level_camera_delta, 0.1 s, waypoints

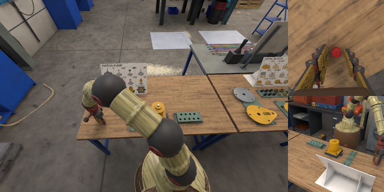R -338 865 402, 1 100 0, 85 -1 -52, 38. Base. Camera 1736, 0 79 61, 100 -1 0

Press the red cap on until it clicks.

R501508500500500501476 B500500500
